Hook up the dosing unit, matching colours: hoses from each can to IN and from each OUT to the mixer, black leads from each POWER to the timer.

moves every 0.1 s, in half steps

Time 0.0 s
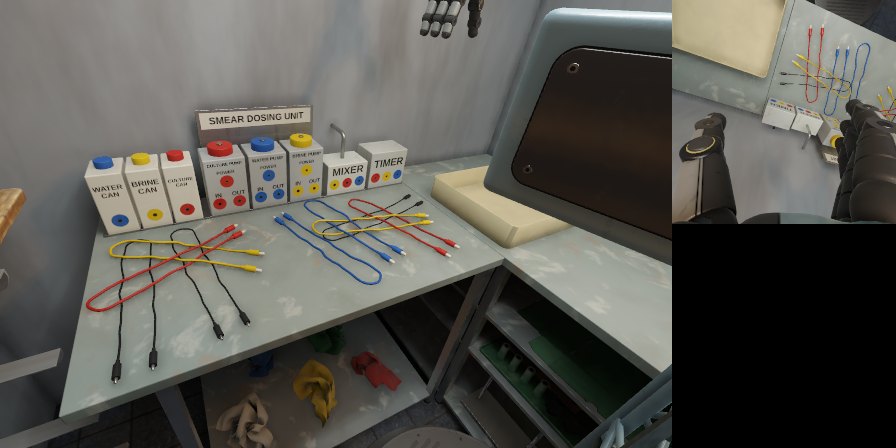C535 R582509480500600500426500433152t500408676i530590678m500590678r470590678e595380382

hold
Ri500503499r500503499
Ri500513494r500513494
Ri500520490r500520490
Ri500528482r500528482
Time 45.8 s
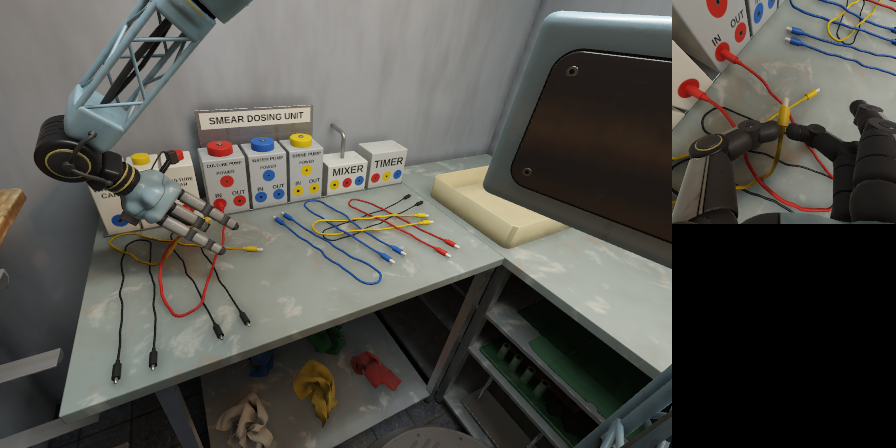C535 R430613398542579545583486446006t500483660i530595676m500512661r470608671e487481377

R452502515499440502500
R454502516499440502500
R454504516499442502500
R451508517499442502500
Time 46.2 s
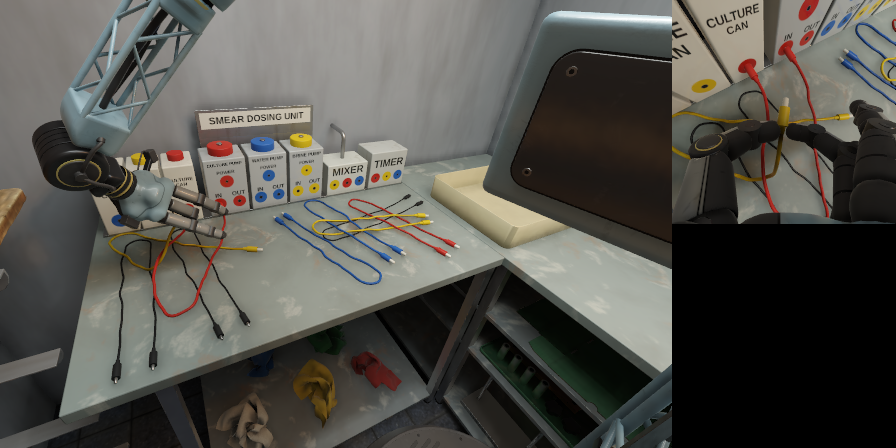C535 R419614402519580558598486487006t500483660i530594676m500512661r470608671e486476376

R453516518500440500500
R453522518500442500500
R451528519499444502500
R446536522498452501500
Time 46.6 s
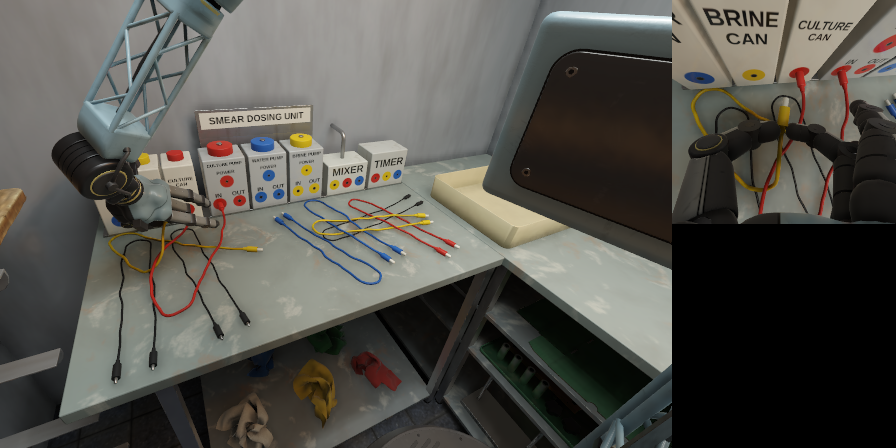C535 R409618406496580560596486525006t500483660i530594676m500512661r470608671e486475376

R447540524498462501500
R456534523499476502500
R467524520
R482514513499496502500
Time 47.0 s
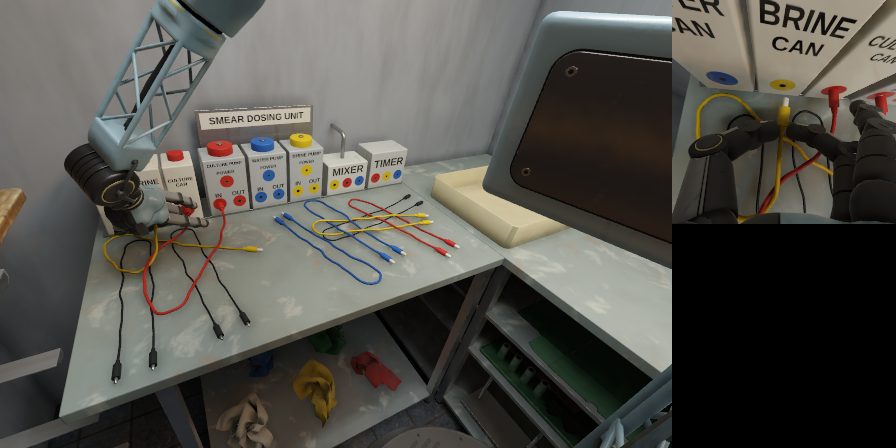C535 R399626411485580558589485543006t500483660i530594677m500512661r470608671e486483375

R491504508t500526480i500499500m500463470
Rt500523483i500496502m500467475r500498501
Rt500520486i500493503m500471480r500495503
Rt500517489i500493503m500475484
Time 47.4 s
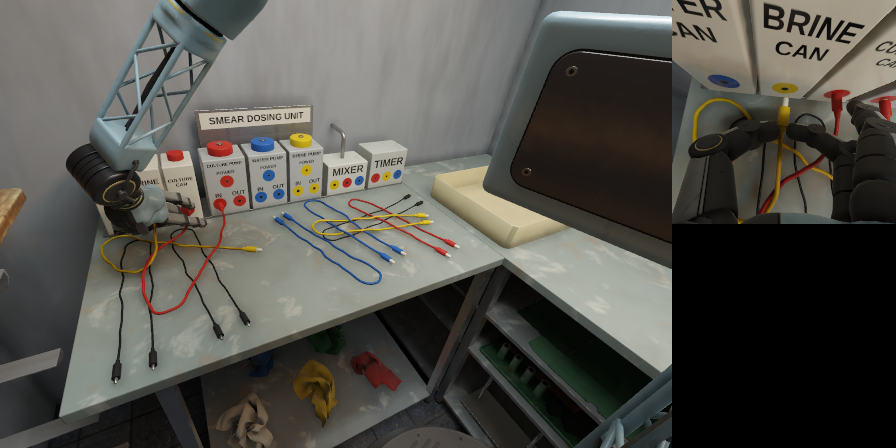C535 R398626411484580558589486544006t500483660i530590679m500512661r470605672e486484376

Rt500515490i500498501m500478487
Ri500510496r500509493
Ri500523488r500515489
Ri500523487r500516488
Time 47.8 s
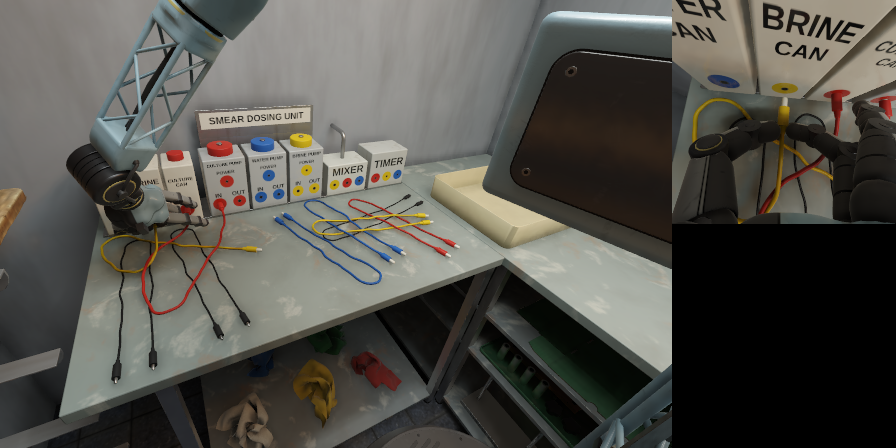C535 R398626412484580558589486544006t500483660i530602673m500513662r470613666e486484376

Ri500522486r500516487
Ri500519486m500478486r500511491
Ri500514489
hold
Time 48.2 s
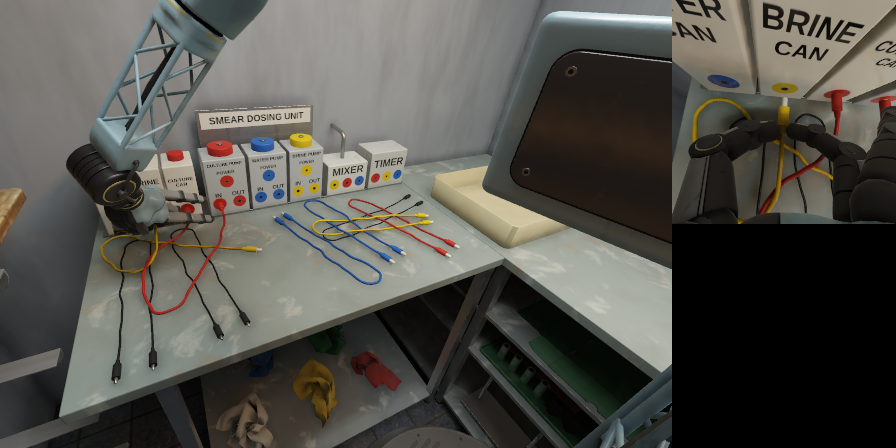C535 R398626412484580558589486544006t500483660i530624657m500513662r470626655e486484376

hold
hold
hold
R498502506505496504500
R495504509511492505500
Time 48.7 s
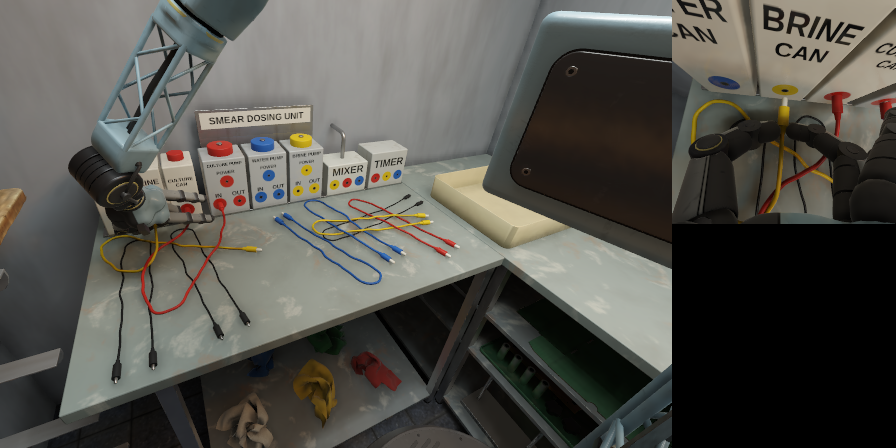C535 R398626412482578560588486545006t500483660i530626656m500513662r470627655e486484375

R495502509509494505500
R495500511
R496500513
R497500512
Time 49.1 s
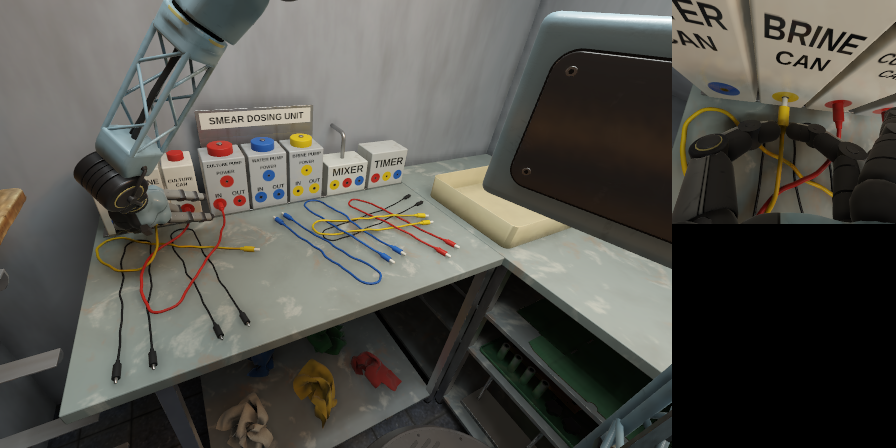C535 R397626415480576561588486546006t500483660i530626656m500513662r470627655e486485375

R494498513
R496498515
R496498515
hold
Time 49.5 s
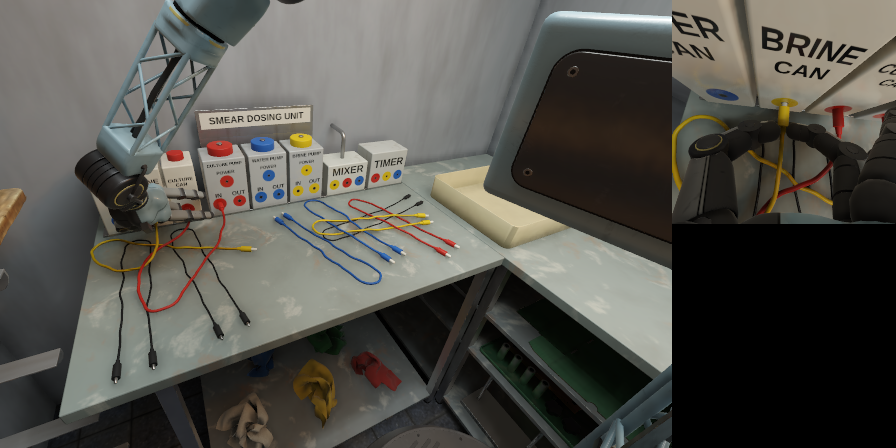C535 R396626416480576561588486546006t500483660i530626656m500513662r470627655e486485375

R497500510
hold
R498498508
hold
hold
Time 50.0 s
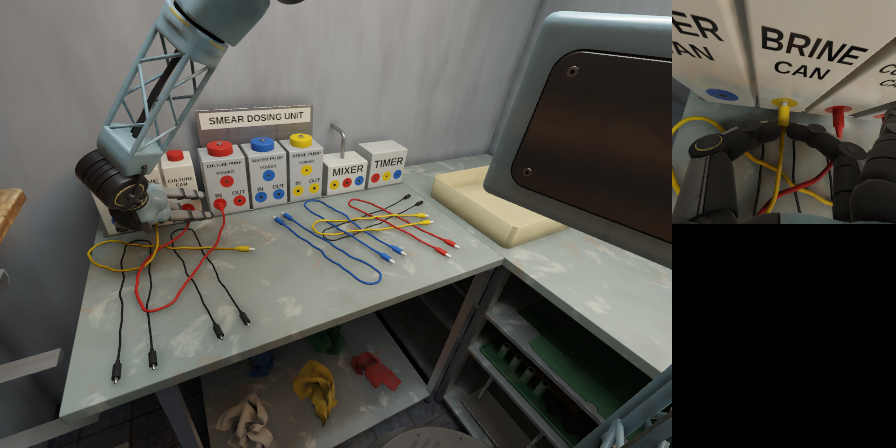C535 R396626416480576561588486546006t500483660i530626656m500513662r470627655e486486375

R498498506t500508496m500488494
R501498502t500500501m500499500
Rt500499500m500501500
R501500502504500501500
R502502499519500508500t500498500m500502500
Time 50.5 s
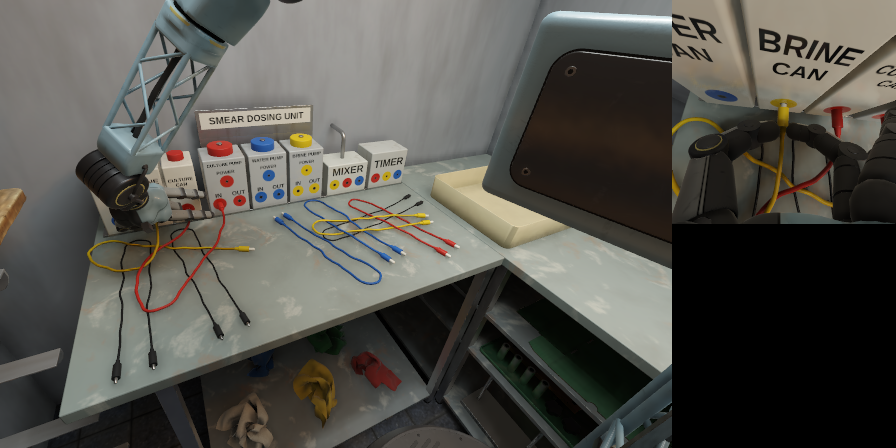C535 R396626417479576562588486546007t500482660i530626656m500513662r470627655e486485375

R502506492537498517500t500498500m500502500
R501508488547498524500t500495500m500505500
R501506488551498525500t500497499i500499500m500504499r500499501
R503504490542498521500t500499499i500499501
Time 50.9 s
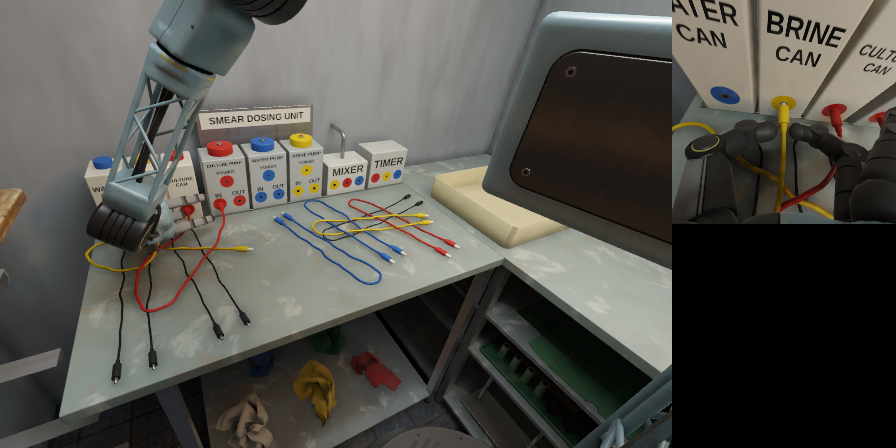C535 R397627416469550581589485543015t500479660i530625656m500517662r470626655e480494364

R500504492527498514500t500501499m500500499
R501500498514500508500t500502499r500499501
R501500498m500499499
hold
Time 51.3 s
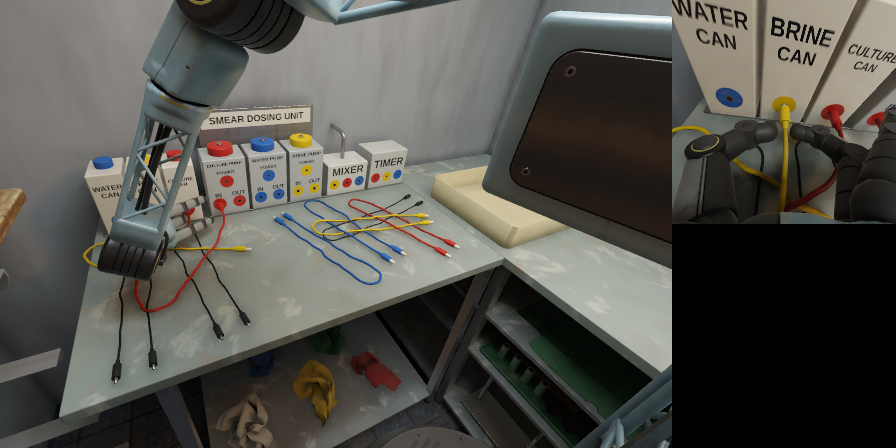C535 R397627415465537586590486542014t500480659i530625657m500517661r470625656e478501358

hold
Rt500502500m500498500
Rt500505500m500495500
Rm500495500
Rt500505500m500495500
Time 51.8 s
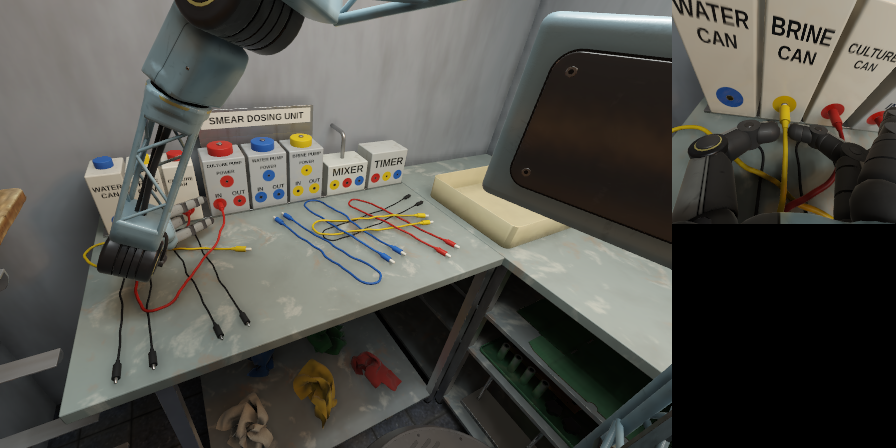C535 R397627415465537586590486542007t500484658i530625657m500514660r470625657e478501358

Rt500504500m500494500
Rt500504500
Rt500505499m500499499
Rt500504497i500499501m500493496r500499501
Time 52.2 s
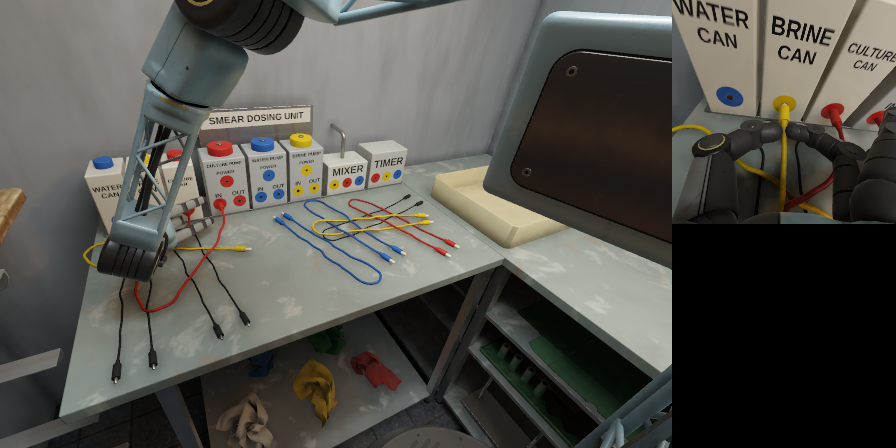C535 R397627414465537586590486542002t500486659i530625657m500512661r470625657e478501358

R499500504i500497503r500498502
R497498510i500496503r500497503
R495496517r500496503
R491496522i500498502
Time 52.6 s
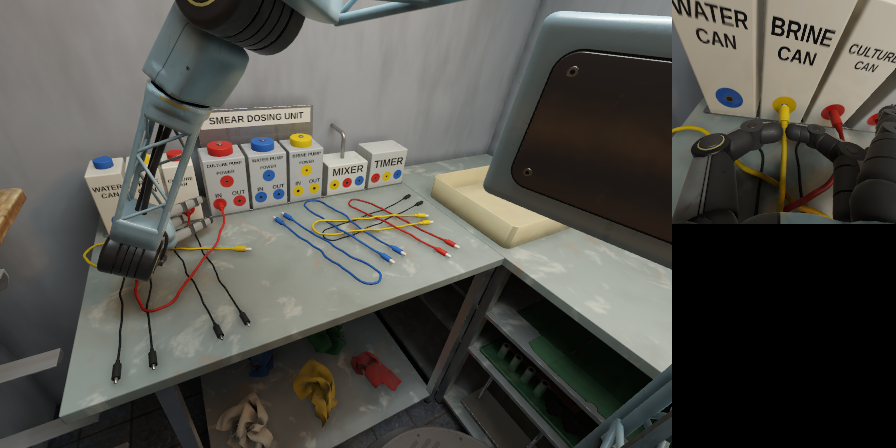C535 R396627415465537586590486542002t500486658i530621660m500512660r470622660e478501358

R490496526t500504498i500496503m500492497r500498502
R490496526i500495504m500491496r500495504
R488494528t500505499i500498501m500490497
R491496524t500506498m500489496r500498502
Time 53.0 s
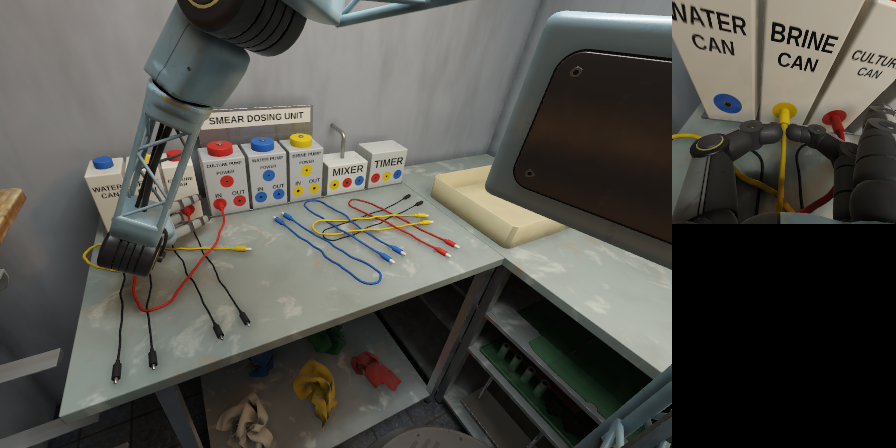C535 R395626417465537586590486542003t500486656i530613667m500513659r470617663e479501359

R496498520i500506495m500488496r500498501
R498498514m500487496
R500498506t500507498m500487495r500499500
R501500504i500505496m500486494r500499501
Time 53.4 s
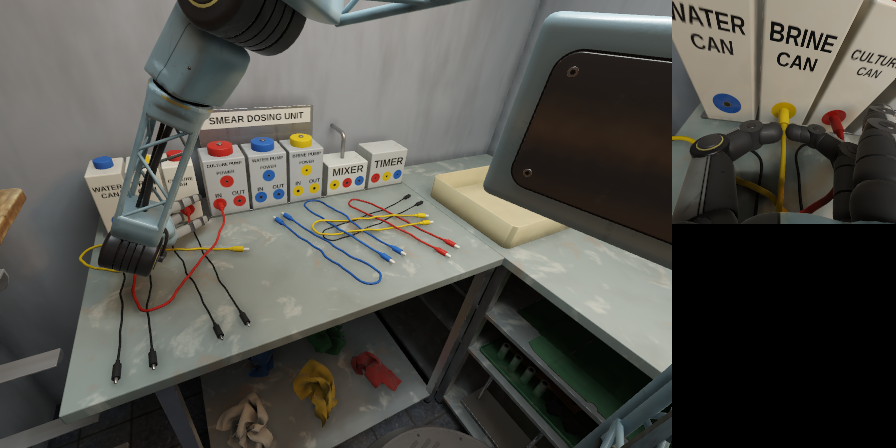C535 R395626417465537586590486542002t500486657i530614666m500512660r470615665e479501359

hold
Rt500509496i500504497m500485493r500498502
R500500508
Rt500510495m500484491
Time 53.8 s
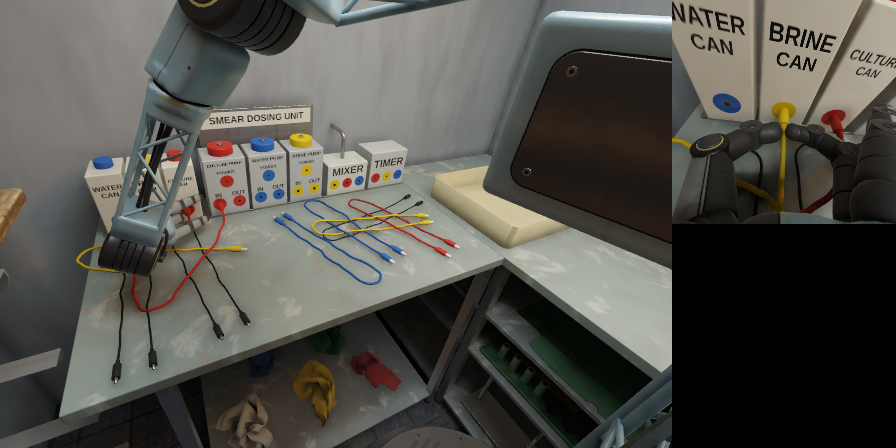C535 R396626417465537586590486542002t500486658i530616664m500511660r470614666e479501359

hold
Rm500483491
R500500506t500506497i500501499m500489494r500503498
R501500502t500498499i500505496m500500498r500508494
Rt500493500m500507500r500510492
Rt500492500m500509500r500507494
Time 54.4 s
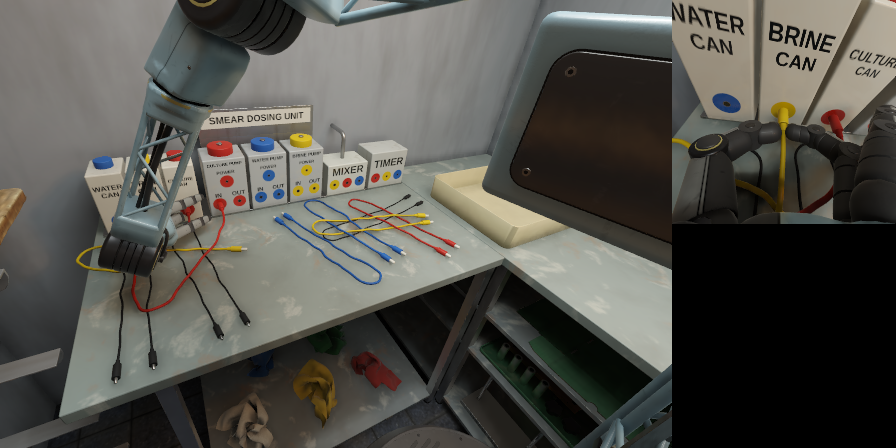C535 R396626417465537586590486542005t500484657i530619662m500512659r470620661e479501359

Rt500492501i500505496m500509501r500505496
R503496497t500497501i500504496m500504501
R508482488m500501500
R518468482498498499500
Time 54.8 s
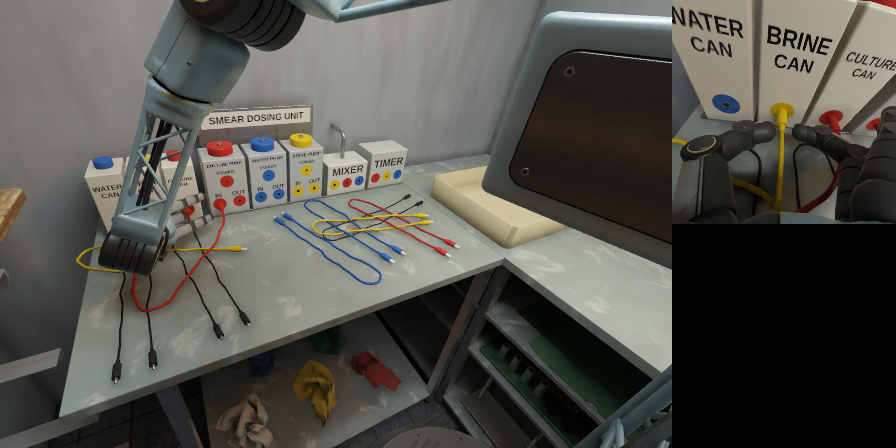C535 R396625416465537586590486542019t500478658i530624658m500520660r470624657e478499360

R541462483495496496500
R564462489491492495500
R587470501488488492500
R606482514486486492500
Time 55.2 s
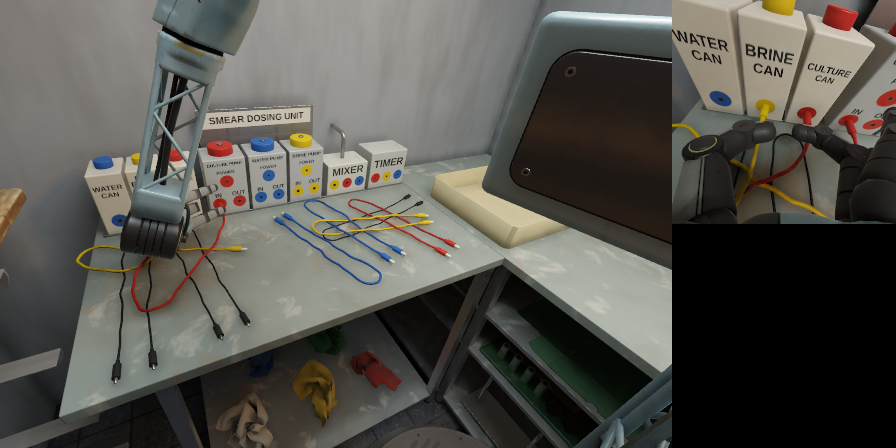C535 R409617414462543582587486548019t500478658i530624657m500520660r470624657e481481368

R616492524484486489500
R619496527482484489500
R619498527483484487500
R621500527483484487500
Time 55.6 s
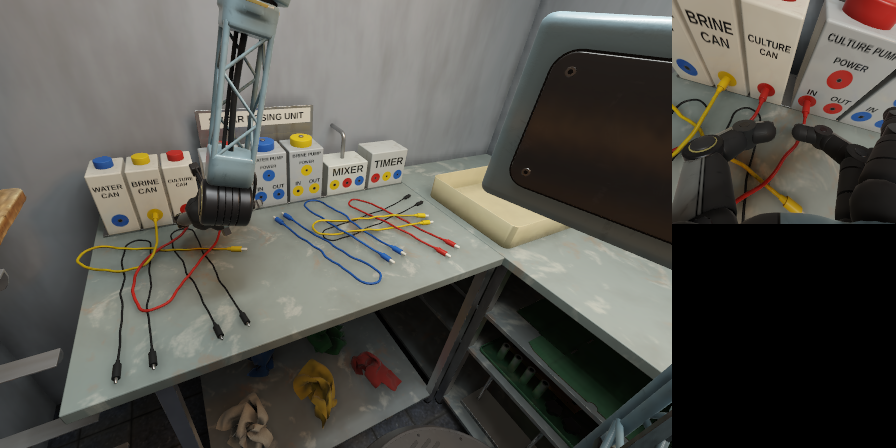C535 R434616418457555571579485559019t500478658i530625657m500520660r470625657e492466382

R619502527483484487500
R619504527483482487500
R617506526486484485500
R617508528487486486500e566468551
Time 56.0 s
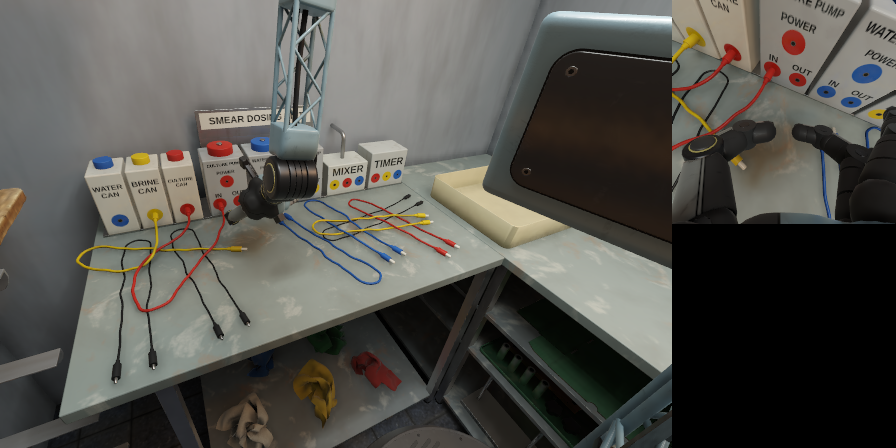C535 R460617424455567559570486570019t500478658i530625657m500520660r470625657e507456396

R607514525488488490500e565484548
R593520523492490493500
R566524515
R537522509499498498500
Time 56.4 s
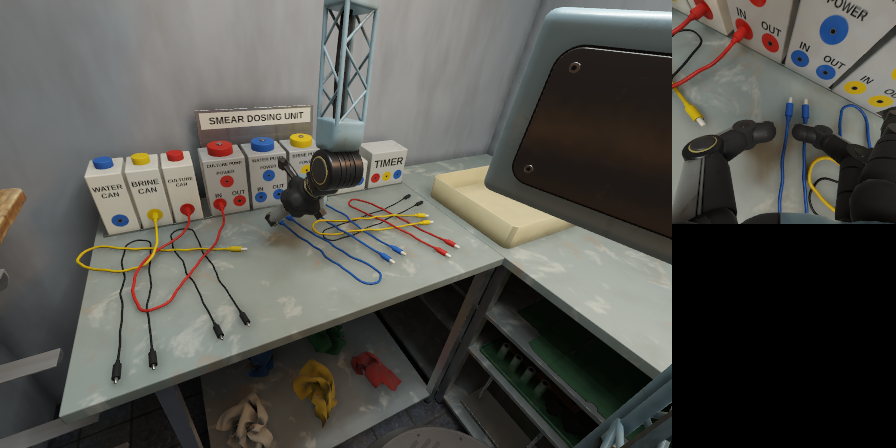C535 R480621428455573551564486576019t500478658i530625657m500520660r470625657e519456405

R515514504
R507506504
R503502503
hold
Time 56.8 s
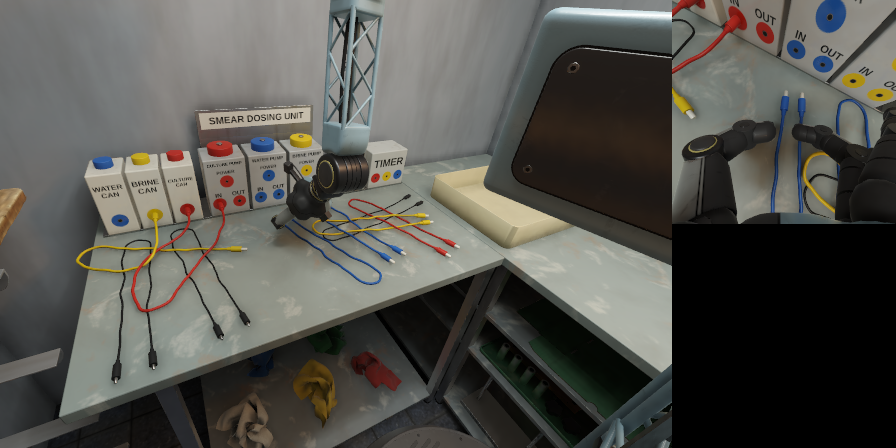C535 R482623429455573551564486576019t500478658i530625657m500520660r470625657e520457406

hold
hold
hold
R487512515497504495500
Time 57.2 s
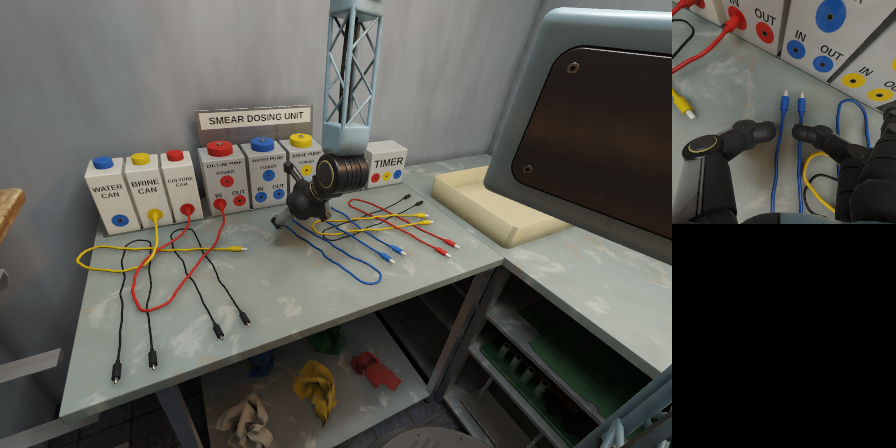C535 R482623429456574551564486576019t500478658i530625657m500520660r470625657e520457406

R473526528495508490500
R466534532495510490500
R468534530495510490500
R481532523496506493500
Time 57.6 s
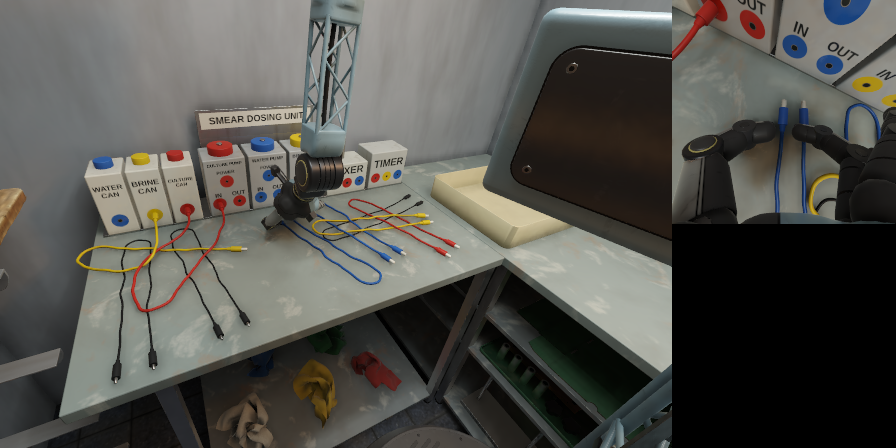C535 R476630435464578551568485572019t500478658i530625657m500520660r470625657e514461403

R492530512499504496500
R499526504
R500516500500500500500
R501510498
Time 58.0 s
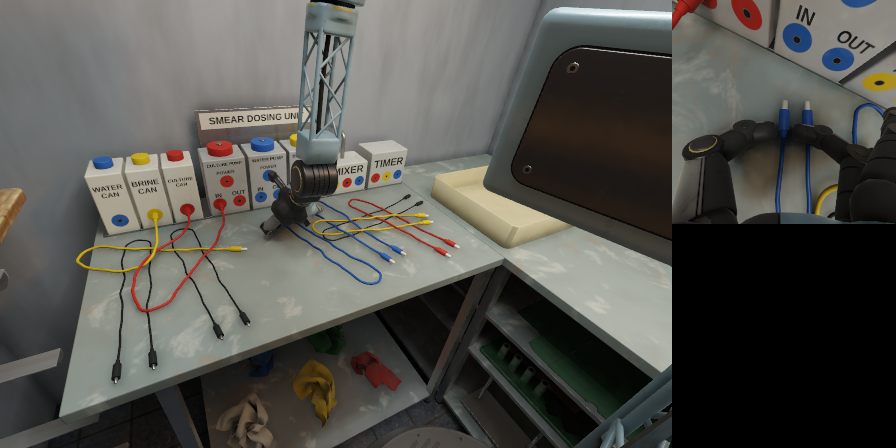C535 R475635437465579551568484571018t500479658i530625657m500520660r470625657e513465402

R502508499
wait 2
Rt500502501m500497500
Rt500504501m500495500
hold
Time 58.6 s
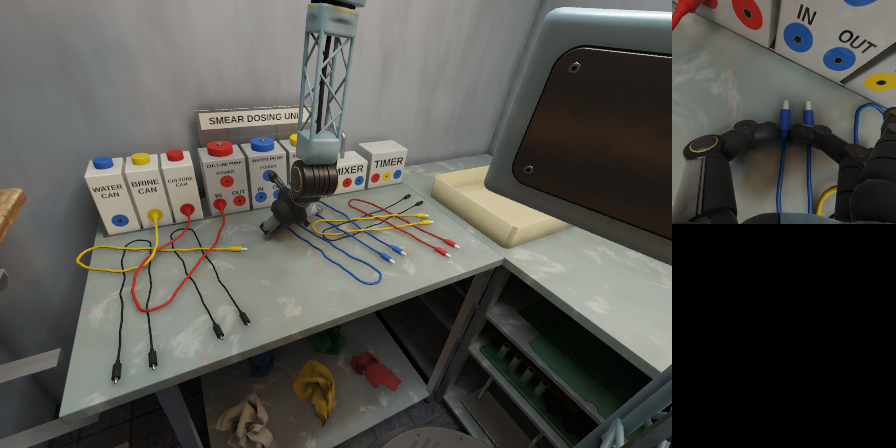C535 R474635437465579551568484571014t500480657i530625657m500518660r470625657e513466402

Rt500503501m500495500
Rt500503501m500495500
Rm500499500
Rt500499500i500500501m500499499
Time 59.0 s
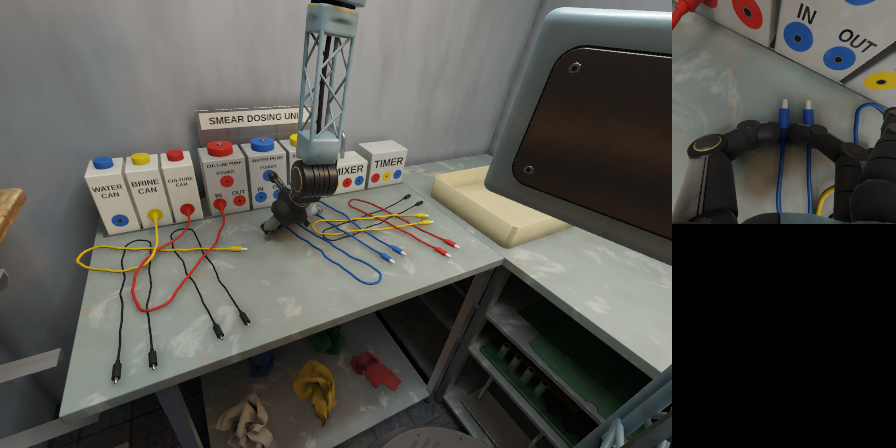C535 R475635437465579551568484571008t500483657i530625657m500514661r470625657e513466402

Rt500500499i500495505m500496497r500496504
Ri500493506r500493506
Rt500501500i500492507r500493506
Ri500494505m500496499r500493506
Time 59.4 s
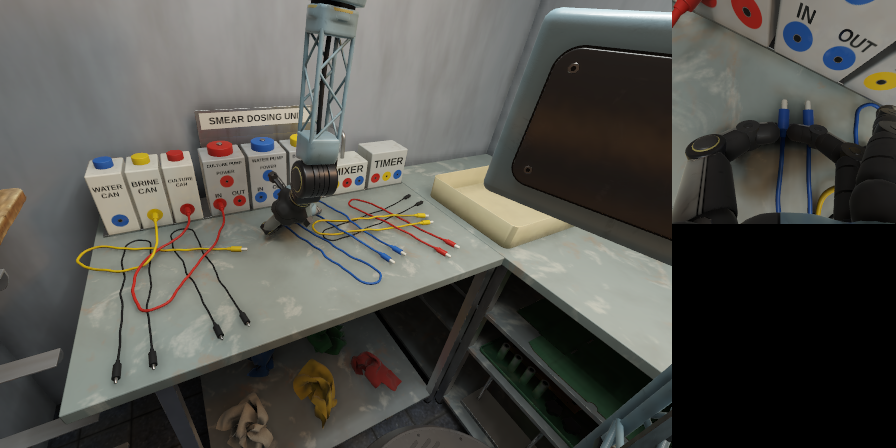C535 R475635437465579551568484571008t500483656i530619662m500514659r470619662e513466402

Ri500494504r500494505
Ri500497502
Rt500501500m500497499r500496503
Rt500499500i500506496m500501499r500502499
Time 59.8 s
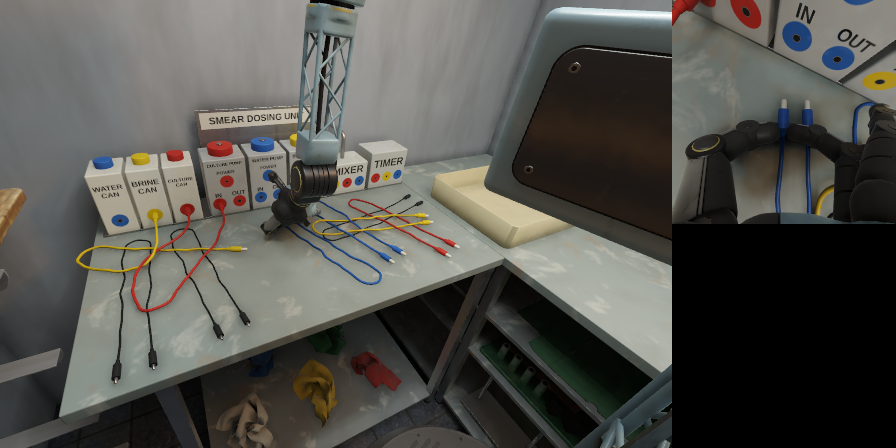C535 R475635437466579551569484571008t500482657i530614666m500513660r470617664e512466402

Rt500497501i500509492m500505500r500505496
Rt500496501i500510492m500506500r500508493
Rt500495502r500507494
Rt500495502r500504496
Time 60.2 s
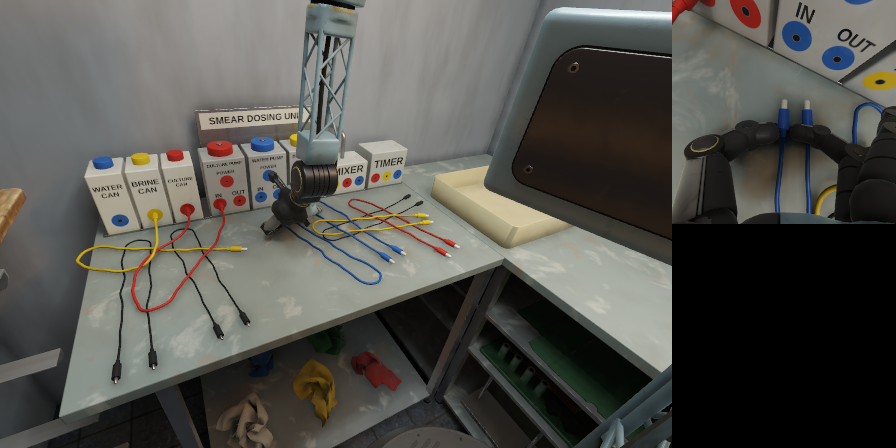C535 R475635437466579551568484571014t500481656i530625657m500518660r470624658e513466402

Rt500495503r500501499
Rt500494503
Rr500503498
R499502498t500494504
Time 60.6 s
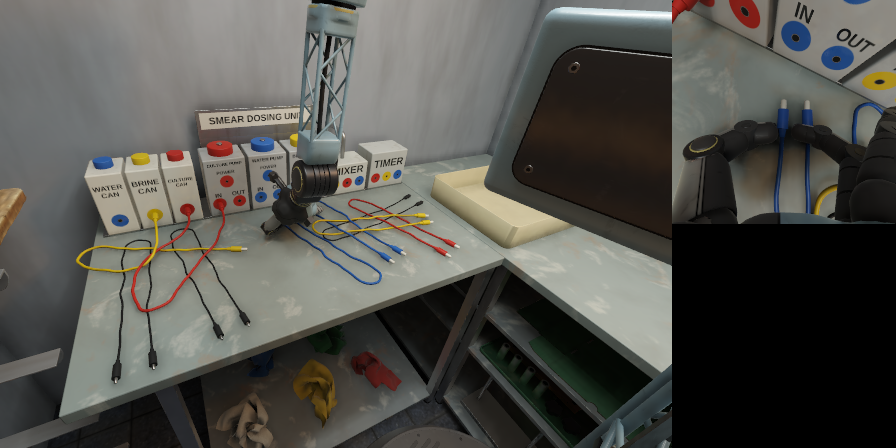C535 R475635437466579551568484571016t500480656i530624657m500519660r470623658e513466402

R499500496t500494504r500501499
R501502496t500494504
R501504496
R501508496t500495503
hold
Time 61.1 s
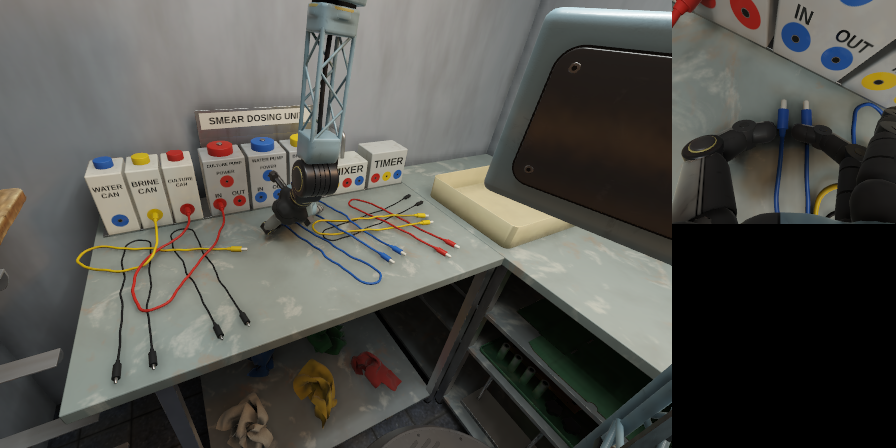C535 R475635437465579551568484571018t500478657i530624658m500519660r470624657e513465402

hold
Rt500499502m500499500
Rt500504501m500495500
hold
Rt500504500m500495500
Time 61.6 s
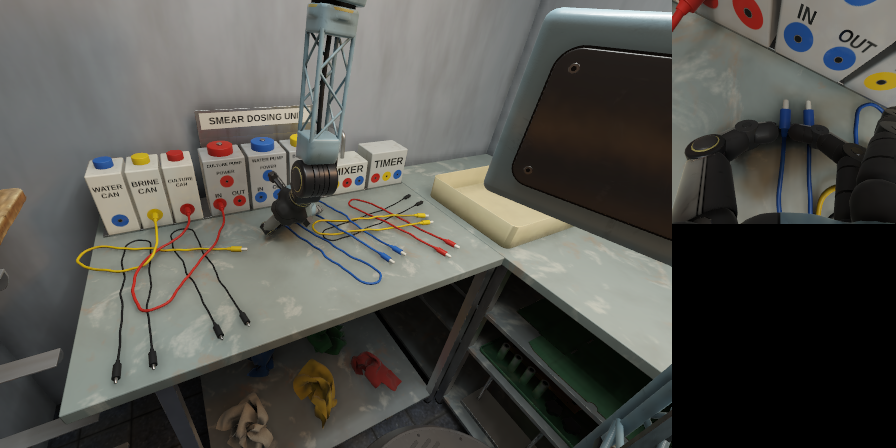C535 R474635437465579551568484571011t500481657i530624658m500515660r470624657e513466402

Rm500495500
Rt500503500m500495500
Rt500498501m500499500
Rt500499500i500499501m500497498r500498502
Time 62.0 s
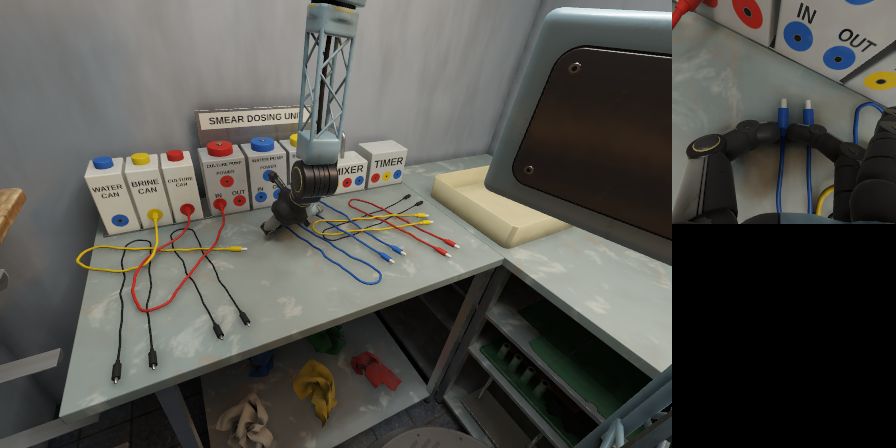C535 R475635437465579551568484571008t500482657i530624658m500513661r470624657e513466402

Rt500500499i500495504r500494505
Rt500502500i500493506m500496498r500493506
Ri500493506r500493506
Ri500493506r500493506
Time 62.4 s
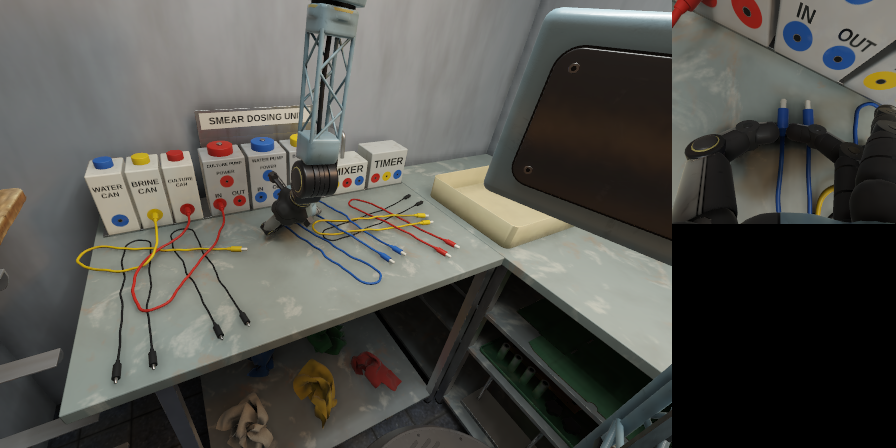C535 R475635437466579551568484571008t500482657i530617663m500513660r470619662e513466402

Ri500496503r500494504
Rr500496503
R502504499t500504498m500493496
R502488499t500511495i500499500m500481489r500495503
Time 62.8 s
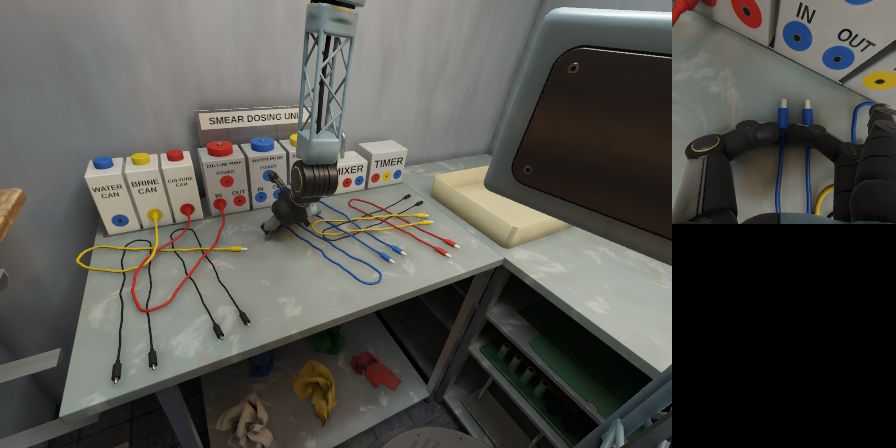C535 R475635437466579551568484571008t500482657i530614666m500513660r470616664e512465402

R500470494500498500500t500519489i500497502m500470478r500495504
R492454485500492500500t500523485i500493504m500466473r500493505e496454491
R485448473500486500500t500520487i500492505m500470478r500492505
R474452455500478500500t500518489i500492505m500474483r500492505
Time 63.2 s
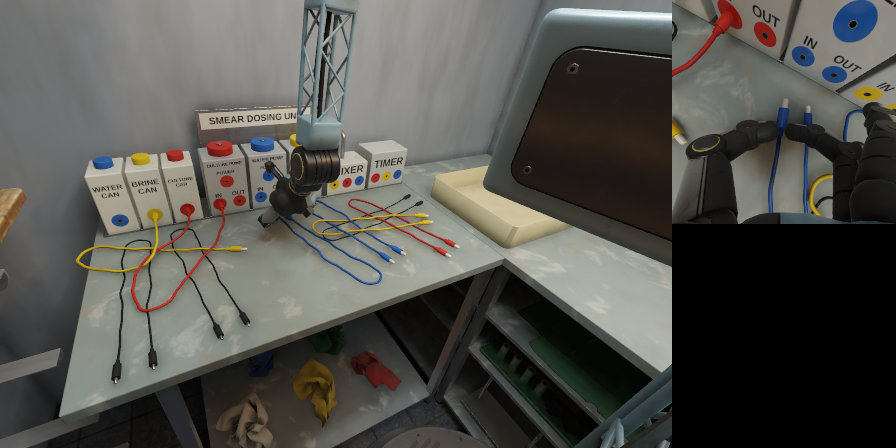C535 R473625432462579548563483576006t500481659i530607670m500511660r470607671e512457400

R466458440500470500500t500515490i500492505m500479487r500492505
R458462431498468499500t500517489i500492505r500493504
R452466428498468501500t500519487i500493504m500476483r500496502
R446470428499472502500t500521485i500496502m500473480r500499500
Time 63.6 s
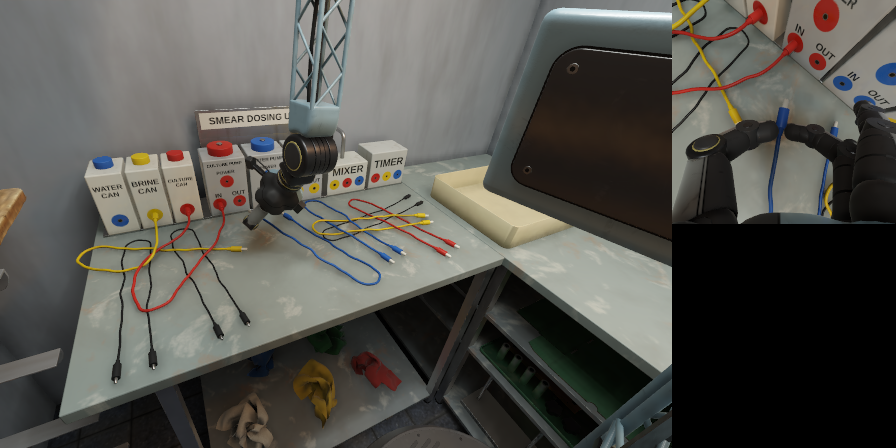C535 R463618417452579538543484589006t500481660i530598675m500511660r470600675e511448398

R442476429500478500500t500524483i500499500m500470477r500499500e470478468
R435484431498484499500r500498501e458484459
R432490432498490499500t500522486i500497501m500472481r500494503
R431494436498494499500t500518488i500494503m500476485r500493503
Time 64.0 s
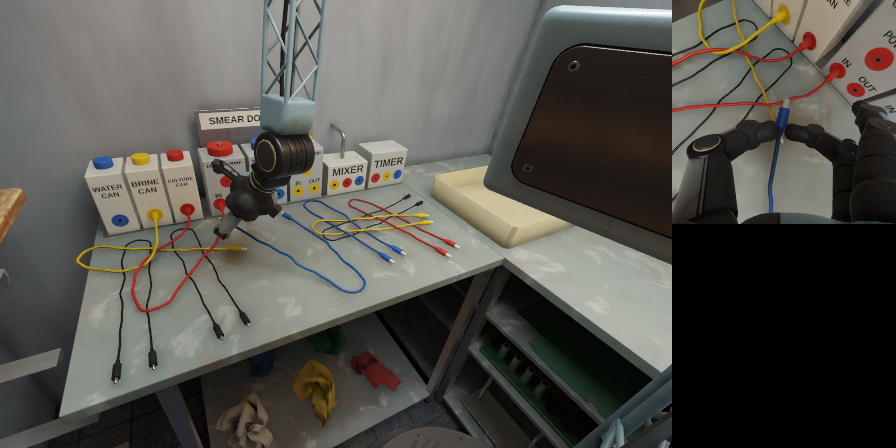C535 R448614402448580532533484593006t500481660i530596676m500511659r470597676e503445389

R426498439t500516490i500495502m500481489r500496502
R424500440
R422500440
R423498444i500501499r500501499e447506432
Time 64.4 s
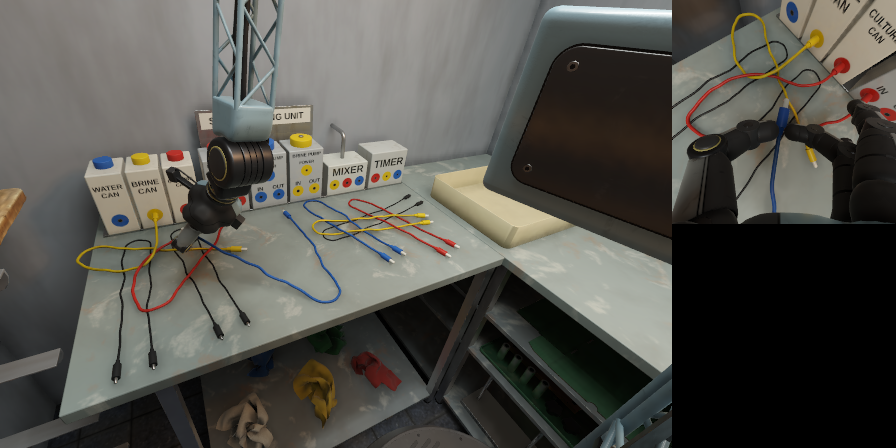C535 R431614389448580531533485593006t500481660i530592678m500511660r470594677e492445377

R422500446e448506428
R418502451500504500500e450508427
R416504459498508499500e453512426
R413508477500516500500t500517489i500502499m500478487
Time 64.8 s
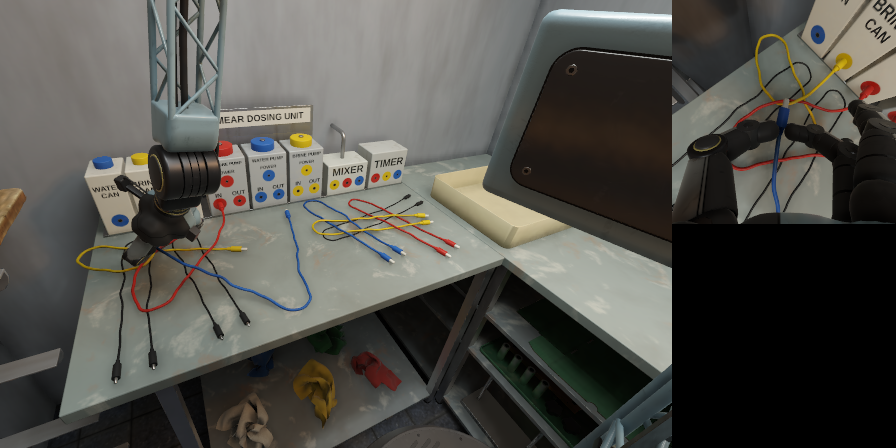C535 R413615380450580533537486592006t500481660i530593677m500511660r470595676e481447361

R414512494500524500500t500519487m500475484
R429514506500528500500t500522485m500472480
R447514516500530500500t500524483m500468476
R456512521500528500500t500526481m500466473
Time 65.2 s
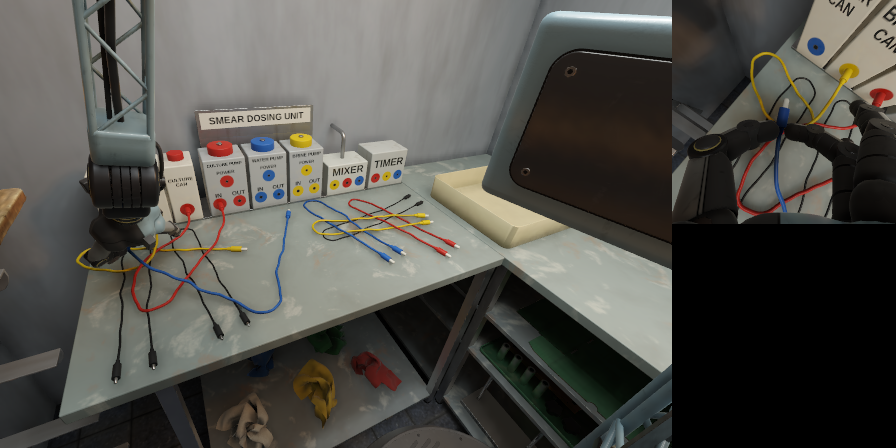C535 R399618381457580542555487582006t500482661i530594676m500510660r470595676e471454343

R462512522502526499500t500528478m500463469
R469512522502524499500t500529478e469540406
R475508522502520501500
R479506523502518501500e488534457
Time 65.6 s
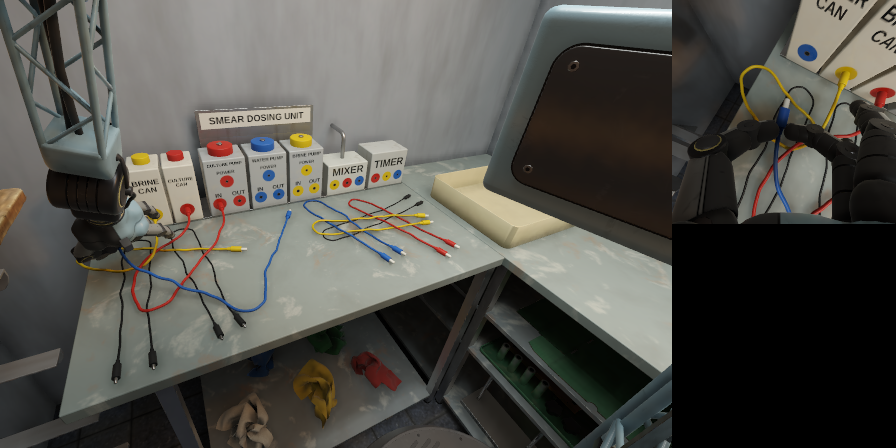C535 R392620386465580548568486572005t500482661i530594676m500510660r470595676e465462327

R480508525500520500500m500464471r500499500e493536488
R477510520500520500500t500527480i500499501m500466474e499534516
R476512526500522500500t500524483i500496502m500470479r500495502e509534548
R469514543502528501500t500521485i500493503m500474483r500493503
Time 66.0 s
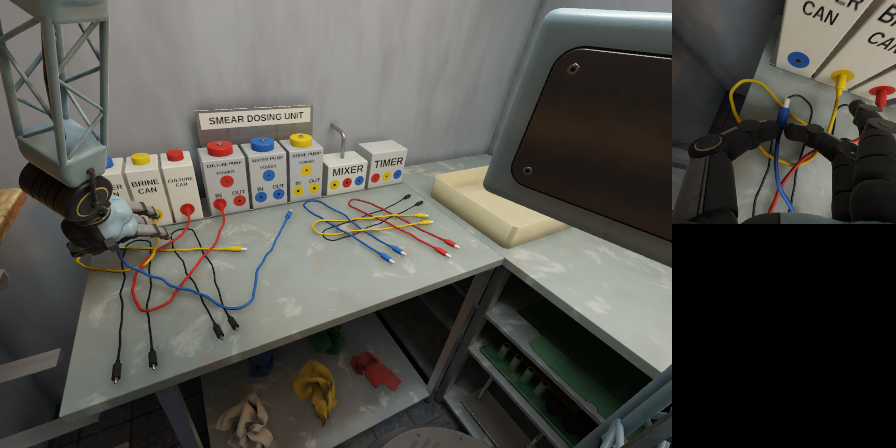C535 R387623392473580553578486561005t500482662i530592677m500510660r470592677e465469330

R465516556500534500500t500518487i500495502m500478486r500495502
R468516551500530500500t500517488i500499500m500479487r500499500
R477510543499520502500i500503499r500503499
R486504525499510502500i500504498r500504498
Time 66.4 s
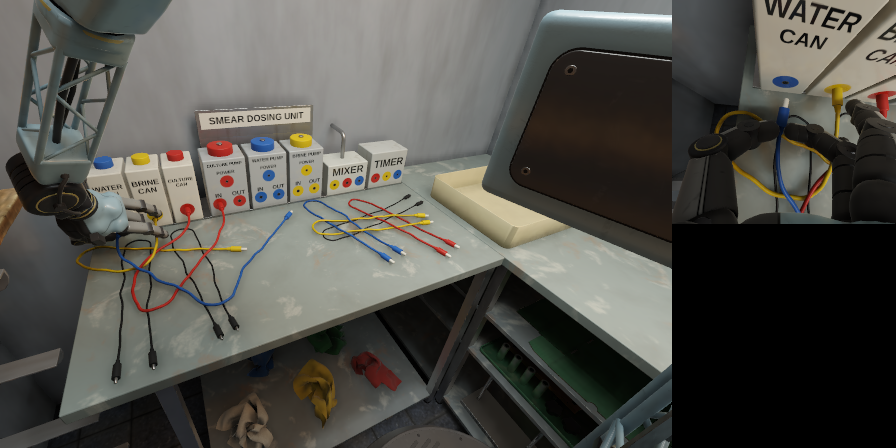C535 R381626402484580557589486544005t500482661i530591678m500510661r470591678e469485342

R494500513t500517489r500504499
R497502503i500503499r500503499
hold
R500498500
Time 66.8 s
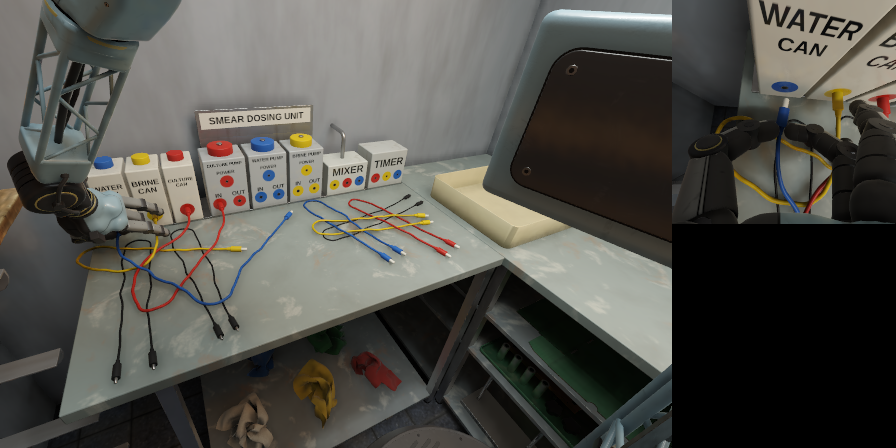C535 R380626403484580557589486544005t500482661i530594677m500510661r470594677e469487343

hold
hold
R500500500500502500500
Ri500514493r500514492
